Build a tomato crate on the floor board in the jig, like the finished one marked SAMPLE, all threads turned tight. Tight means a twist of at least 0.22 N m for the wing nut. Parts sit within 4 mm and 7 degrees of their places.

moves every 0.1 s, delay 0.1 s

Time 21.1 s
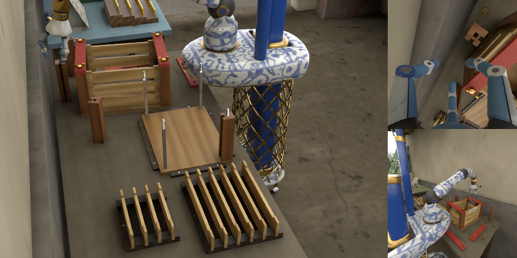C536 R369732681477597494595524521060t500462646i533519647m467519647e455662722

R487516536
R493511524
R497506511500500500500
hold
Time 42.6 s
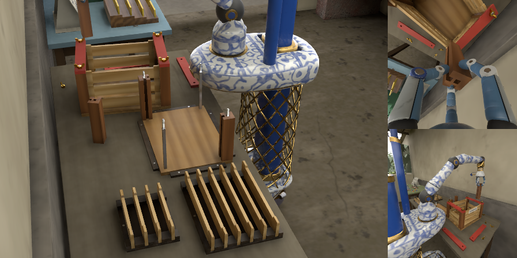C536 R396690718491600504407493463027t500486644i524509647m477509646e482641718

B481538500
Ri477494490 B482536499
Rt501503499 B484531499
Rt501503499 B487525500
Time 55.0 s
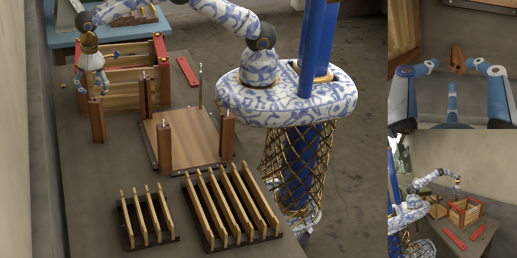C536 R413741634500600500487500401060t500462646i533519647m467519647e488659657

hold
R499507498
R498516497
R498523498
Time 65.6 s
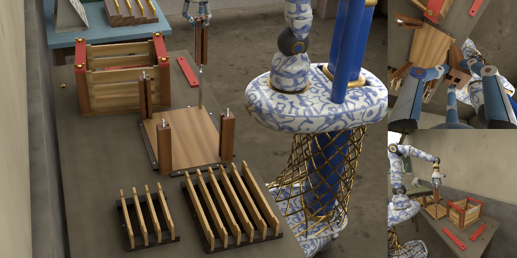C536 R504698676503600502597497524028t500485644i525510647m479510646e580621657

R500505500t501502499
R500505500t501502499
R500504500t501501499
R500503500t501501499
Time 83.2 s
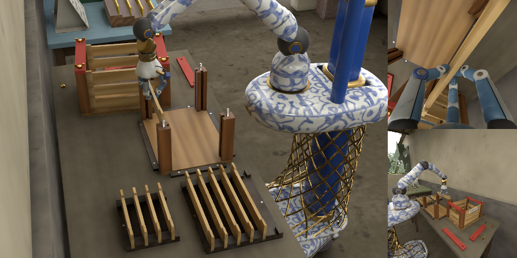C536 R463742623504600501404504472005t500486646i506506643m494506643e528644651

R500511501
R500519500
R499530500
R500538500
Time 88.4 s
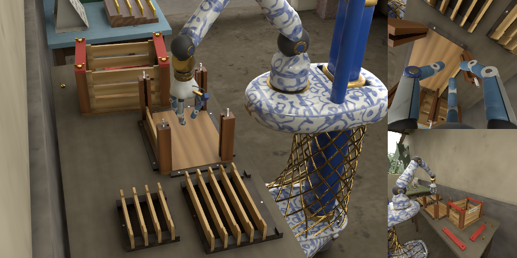C536 R495740586501600501404502472036t500474646i523513647m478513646e543635636

R542514452
R542516451499500500500
R542518452499500501500
R541520453
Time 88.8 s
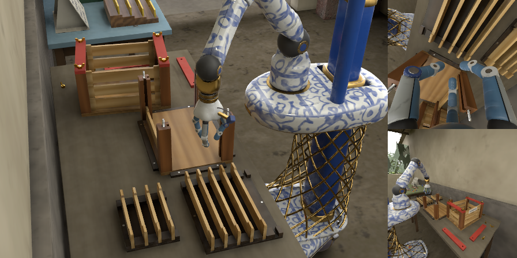C536 R514746565501600501404501473036t500474646i523513647m478513646e545637625

R541522454
R540524454
R540525455
R538525457499500501500
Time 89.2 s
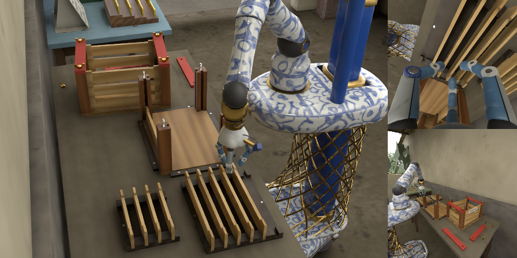C536 R531756545501600501404501473036t500474646i523513647m478513646e548644610

R534523461
R525517471
R517512481
R508506491
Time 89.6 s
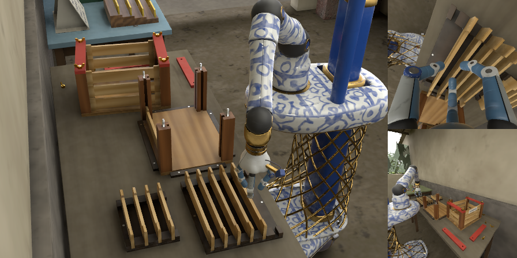C536 R544765531500600501404500473036t500474646i523513647m478513646e553654596

hold
R499499500
hold
hold
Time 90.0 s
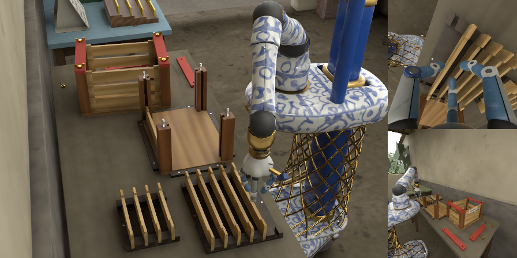C536 R546766529500600500404500473036t500474646i523513647m478513646e554656594

R497504507
R494510516
R491516523e490497509
R490521526
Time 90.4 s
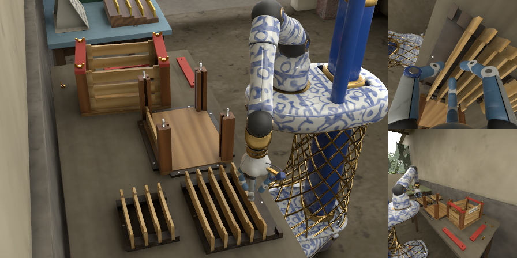C536 R544769533500600500404500473036t500474646i523513647m478513646e553655595

R491525522
R494527515
R497524507
R500517502
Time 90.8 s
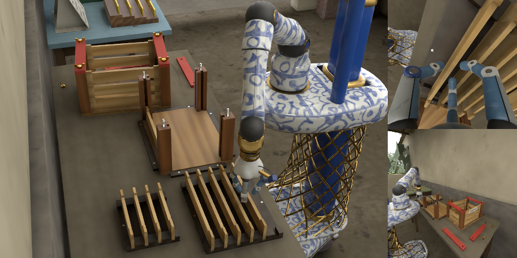C536 R541780542500600500404500473036t500474646i523513647m478513646e549657596

R500508500
R500502500
hold
hold
Rt500503500i496498500m502498500
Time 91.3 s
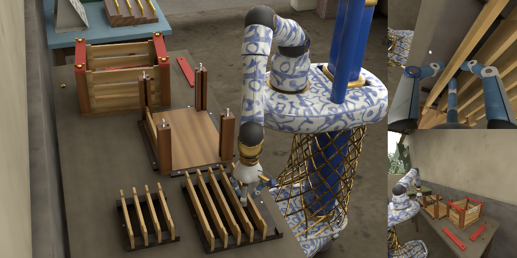C536 R541783542500600500404500473036t500474646i523513647m478513646e549659595

Rt500509500i492496500m507495500
Rt500511500i489494500m509494500
Rt500511500i490494500m510494500
Rt500502499i496498498m503499499
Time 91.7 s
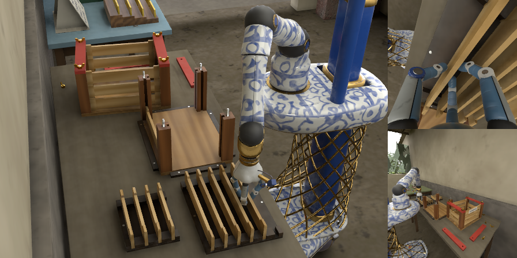C536 R541783542500600500404500473021t500482646i516509647m483509646e549659595

Rt500507496i491494494m509495495
Rt500513493i485490489m514491490
Rt500515492i483489489m516490489
Rt500515492i488490492m511491493
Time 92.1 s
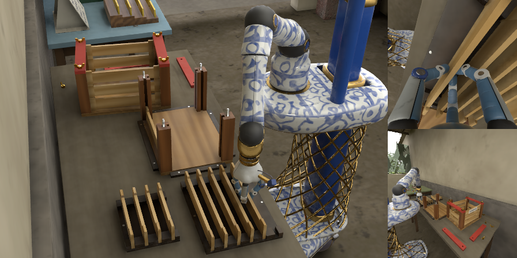C536 R541783542500600500404500473007t500485646i507506643m492506643e549659594

Rt500516492i491491493m509492494
Rm508491494
Ri491490493
hold
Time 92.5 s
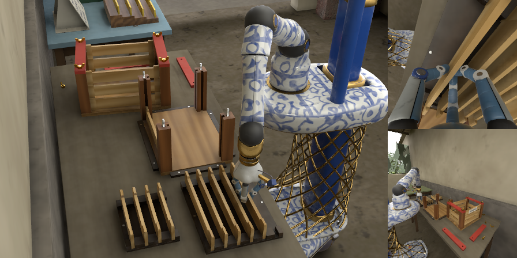C536 R541783542500600500404500473005t500486646i506506643m493506643e549659595

R500497500
R499487501i492489493m508490494
R498474502
R494460506
R491449511t500516491i493488493m507490494
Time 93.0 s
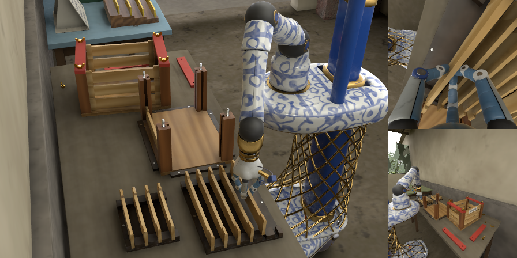C536 R540778542500600500404500473005t500485646i506506643m493506643e549656597

R487443514
R486441516
R485440517t500515492i488491491m511492491
R484440518e506475534
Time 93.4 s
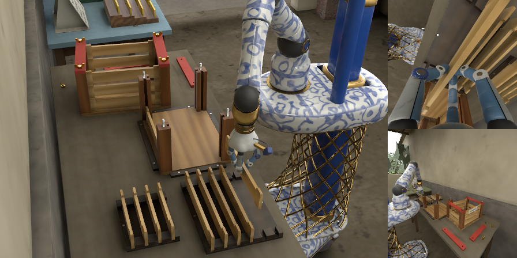C536 R535755547500600500404500473005t500485646i506505643m493505643e552642610

R482442520
R478445523
R474449527
R469457533
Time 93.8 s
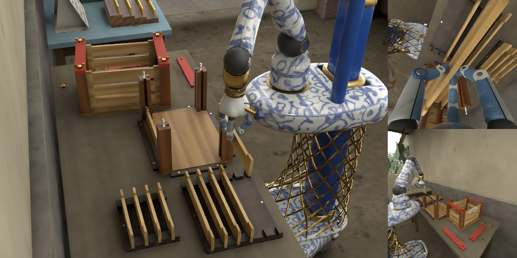C536 R527730556500600499404499473005t500486646i506506643m494506642e555632624

R464469539
R460481543
R457494545
R456503545
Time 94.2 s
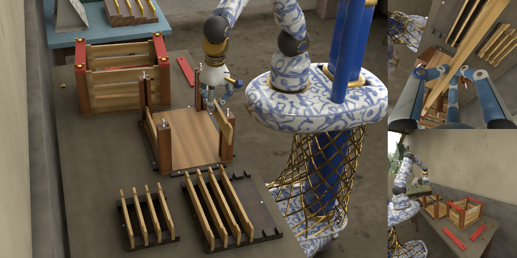C536 R512716572500600500404500473005t500486646i506506643m494506642e558628635

R456508546
R457509546
R457511545
R457512545
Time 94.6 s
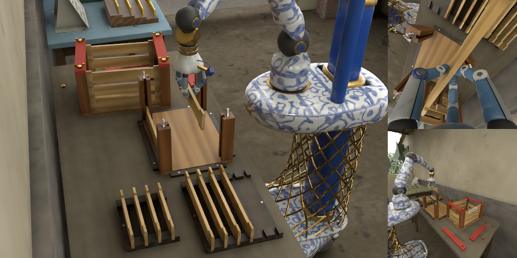C536 R494718591500600500404500473005t500486646i506506643m494506642e553629641

R457514545
R458514544
R461514541
R466512536
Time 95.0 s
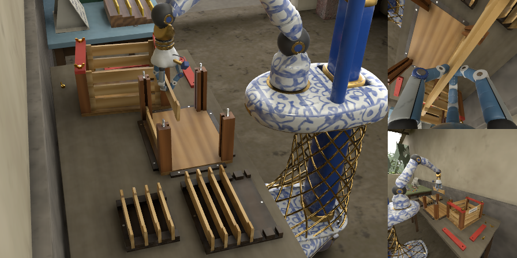C536 R475724611500600500404500473005t500486646i506506643m494506642e543633645

R475509527
R485505517
R493502508
hold
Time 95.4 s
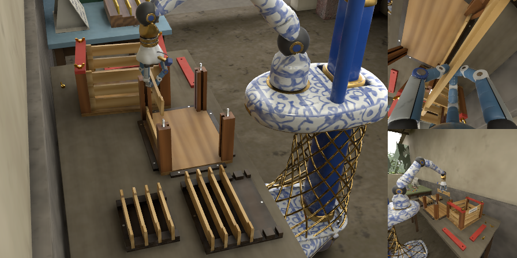C536 R464728623500600500404500473005t500486646i506506643m494506642e535638649

hold
hold
hold
R500504499502499499500
R500509499504499498500
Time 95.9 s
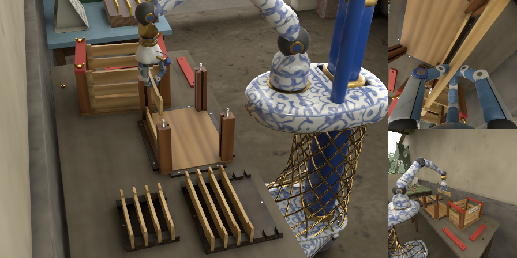C536 R463729623500600500404500473005t500486646i506506643m494506642e535638649

R500511499505500498500
R500510500504500498500
R500509500
R500508501501500500500
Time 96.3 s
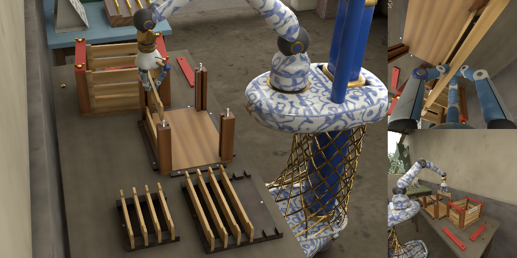C536 R463733623503600506404505472005t500486646i506506643m494506642e532641646

R501506501501499500500
R501505501
R501504500500499500500
R501503500i489489491m511492492
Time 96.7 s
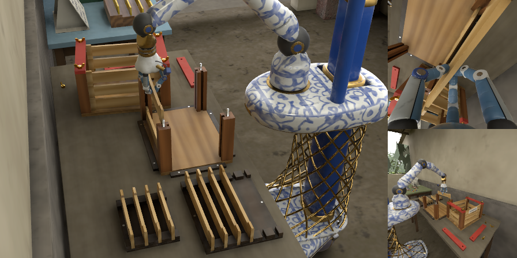C536 R463736624503600507404505471005t500486646i506506643m494506642e531641646

R500504498
R499505497499500500500
R499504498498500500500
R500503499497500499500
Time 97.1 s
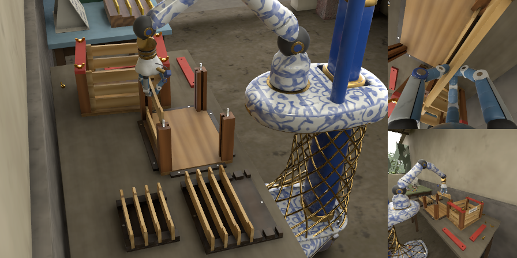C536 R463738623503600507405505471005t500485646i506506643m494506642e531642645

R501503500497501499500
R501503500498501499500
R502503500498501499500i488491491
R502503500498501499500
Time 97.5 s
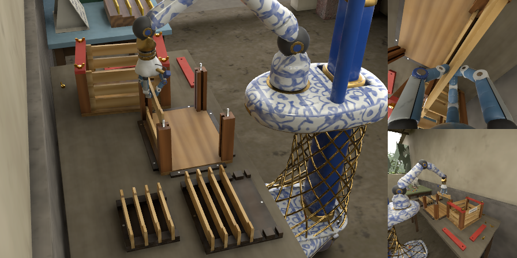C536 R463739623504600503404505471005t500486646i505506643m494506642e530643647

R501504499498500500500e498502506
R499503499498499500500
hold
R500500498
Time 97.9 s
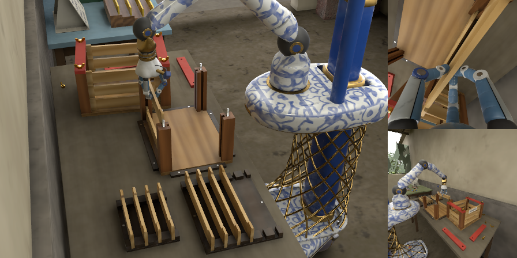C536 R464741623505600500404505471005t500486646i505506643m494506642e529643649

hold
hold
R500500500
R499500502
R499501502
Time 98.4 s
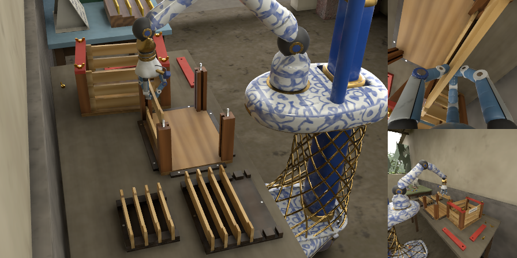C536 R463741623505600500404505471005t500486646i505506643m494506642e529643649

R500504501
R500513500
R500523500
R500535500
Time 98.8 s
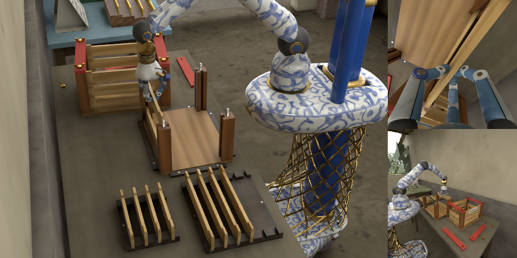C536 R463745623505600500404505471005t500486646i505506643m494506642e528644649

R500542500
R500539500
R500531500
R500522500
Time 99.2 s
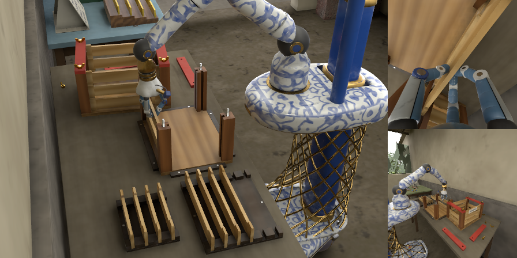C536 R463762623505600500404505471005t500486646i505506643m494506642e522651648

R500514500
R500506500
hold
hold
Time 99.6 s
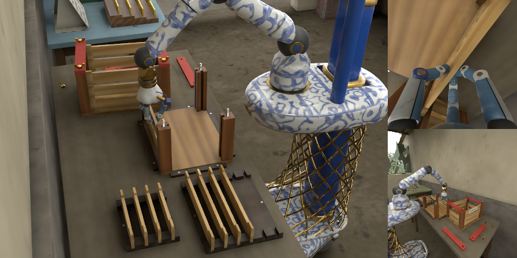C536 R463767623505600500404505471005t500486646i505506643m494506642e519654647

hold
Rt500511495i491493494m508493495
Rt500504498i497497498m503498498
Rt500499500i501500500m499500500
R500501500t500499500i501501500m499501500
Rt500499500i501501500m498501500
Rt500498500i502501500m498501500
Rt500495500i507503501m495502501
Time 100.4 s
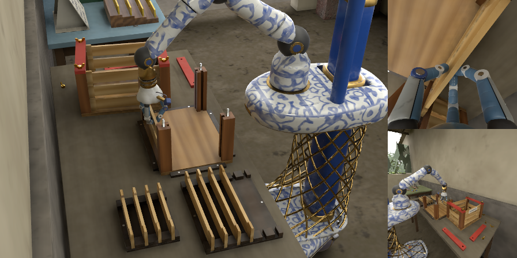C536 R463767623505600500404505471010t500483646i507508643m492508643e519654647

Rt500494500i510504502m492503502
Rt500496500i509503502m492503502
Ri506502502m494502502
Ri504501502m496501502
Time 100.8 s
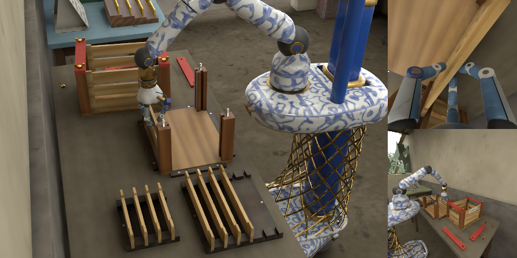C536 R463767623505600500404505471025t500477646i516511645m484510645e519654647

Rm497501501
hold
Ri501500500
hold
R500498500t500497501i503501500m497501501
R500488500
R500475500t500497500
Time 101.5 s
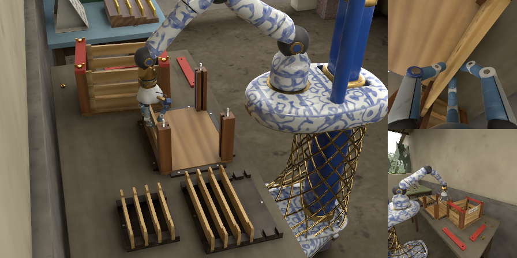C536 R463767623505600500404505471031t500477646i520512647m480512646e519654647

R501459500m499501500
R503448498
R511448486500500500500
R521455471500500501500
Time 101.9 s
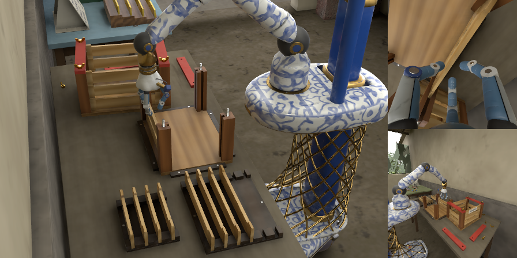C536 R464751623504600500404504471036t500474646i522513647m478513647e526646648

R531470458
R536484451
R538494447500501500500
R539498447
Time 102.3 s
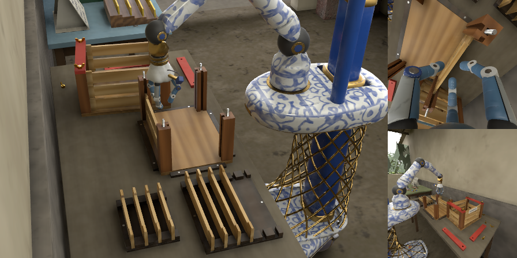C536 R476737607503600500404503471036t500474646i522513647m478513647e537638642

R539502447
R539507448500500500500
R539512448
R538514448e503507476
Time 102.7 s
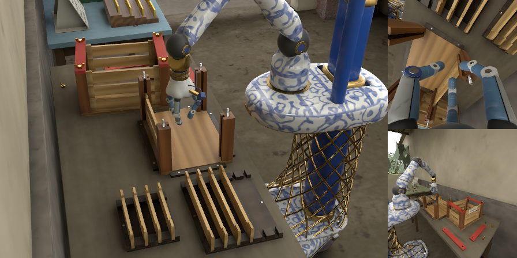C536 R492738584502600501404502472036t500474646i522513647m478513647e542636633

R537517449499500501500e502510474
R537520450e503512470
R538522450e504515467
R537524451e505518465
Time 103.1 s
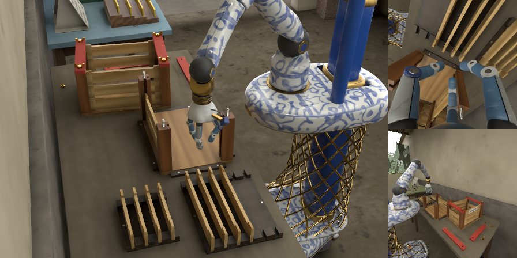C536 R509746562501600500404502472036t500474646i522513647m478513647e544640620

R535525451499501501500e506521464
R535526452
R534527455
R530525460
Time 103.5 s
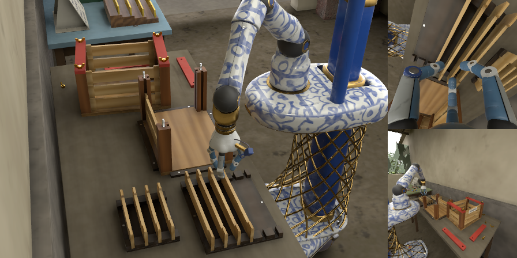C536 R524757540501600501404501473036t500474646i522513647m478513647e547650604

R522519469499500501500
R514513480
R507506490
hold
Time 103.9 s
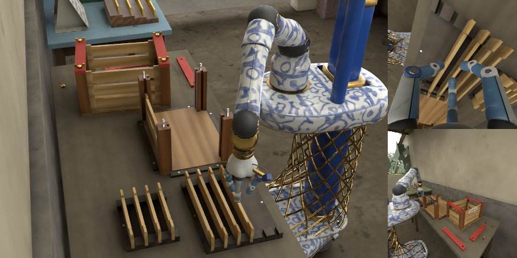C536 R535765527500600501404500473036t500474646i522513647m478513647e551659593

hold
hold
hold
R497505508
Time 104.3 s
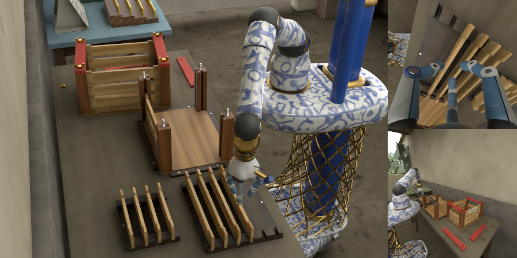C536 R535766526500600500404500473036t500474646i522513647m478513647e551660593

R495510516
R493516524
R492521528
R493525523
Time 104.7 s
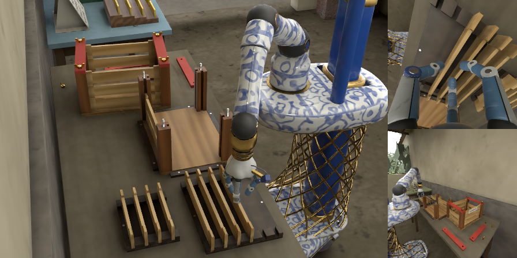C536 R533770532500600500404500473036t500474646i522513647m478513647e549658595

R495527515
R498524507
R500518503
R500509501
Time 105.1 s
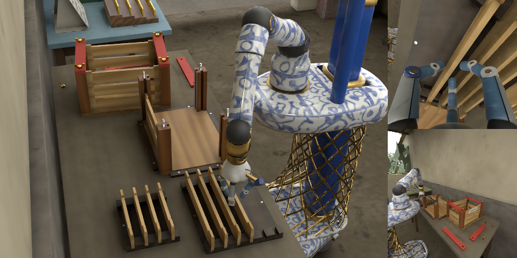C536 R531781539500600500404500473036t500474646i522513647m478513647e547661595

hold
hold
hold
Rt500505500i495497500m505497500
Rt500511500i490494500m510494500
